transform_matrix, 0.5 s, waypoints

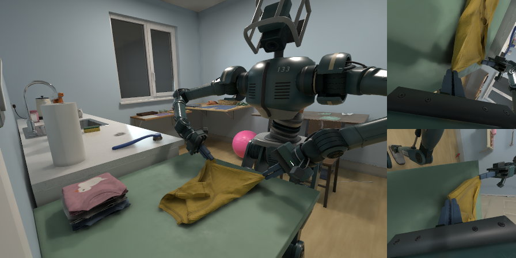R 342 -133 877, -1 81 -58, -1 58 81, 2. L 335 115 882, 0 -75 -67, 1 -67 75, 2. Base. Camera 897 369 1182, -66 -71 -23, -72 69 -5
right matrix: -1.000 -0.014 -0.008 0.342 -0.015 0.582 0.813 -0.133 -0.007 0.813 -0.583 0.877; gripper: 0.002
left matrix: 1.000 0.008 0.004 0.335 0.009 -0.667 -0.745 0.115 -0.003 0.745 -0.667 0.882; gripper: 0.002
base: 0.000 0.000 0.000

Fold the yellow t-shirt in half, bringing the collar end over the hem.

right matrix: -1.000 -0.017 -0.013 0.341 -0.020 0.590 0.807 -0.134 -0.006 0.807 -0.590 0.874; gripper: 0.000
left matrix: 1.000 0.005 0.004 0.331 0.007 -0.851 -0.526 0.100 0.001 0.526 -0.851 0.892; gripper: 0.003
